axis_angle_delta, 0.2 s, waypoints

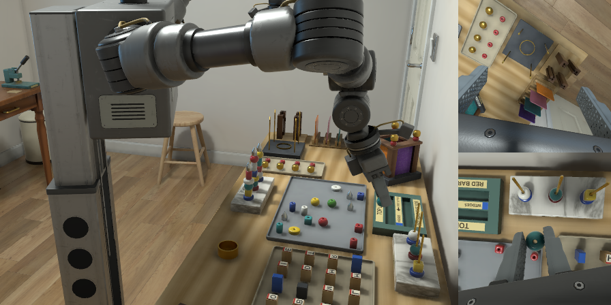R 575 -276 145, 40 -3 -91, -8 -100 0, 23. L 447 380 333, 0 0 -100, 0 100 0, 110. Camera 200 -1146 592, 6 93 -36, 100 -6 0

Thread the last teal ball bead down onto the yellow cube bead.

right position: 2.4 -4.5 1.2; rotation: -0.08 -0.07 -0.99 6.5; gripper: 1.8
left position: 0.0 0.0 0.0
